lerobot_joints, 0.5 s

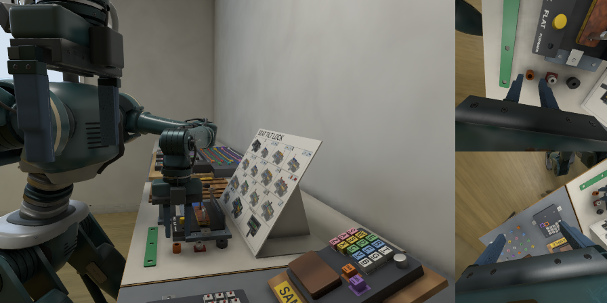R joints 10 121 3 102 123 -97 12, 334 -448 297, 0 0 -100, 0 100 0, 110. L joints 81 -5 -89 90 81 -91 23, 347 -121 51, 0 -1 -100, 95 30 -1, 32. Torso joints 344. Base. Camera 518 -736 332, -9 99 -15, 100 9 1
{"right_j1.pos": 10.4, "right_j2.pos": 121.1, "right_j3.pos": 3.1, "right_j4.pos": 102.3, "right_j5.pos": 123.2, "right_j6.pos": -96.5, "right_j7.pos": 12.2, "right_grip.pos": 100, "left_j1.pos": 81.0, "left_j2.pos": -4.9, "left_j3.pos": -88.8, "left_j4.pos": 90.3, "left_j5.pos": 81.2, "left_j6.pos": -91.2, "left_j7.pos": 22.7, "left_grip.pos": 29, "t1.pos": 343.7, "forward.pos": 0.0, "left.pos": 0.0, "turn_left.pos": 0.0}

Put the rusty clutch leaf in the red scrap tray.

{"right_j1.pos": 10.5, "right_j2.pos": 120.9, "right_j3.pos": 3.0, "right_j4.pos": 102.4, "right_j5.pos": 123.1, "right_j6.pos": -96.4, "right_j7.pos": 12.2, "right_grip.pos": 100, "left_j1.pos": 84.8, "left_j2.pos": 12.2, "left_j3.pos": -84.1, "left_j4.pos": 105.0, "left_j5.pos": 86.5, "left_j6.pos": -95.3, "left_j7.pos": 20.1, "left_grip.pos": 44, "t1.pos": 344.9, "forward.pos": 0.0, "left.pos": 0.0, "turn_left.pos": 0.0}
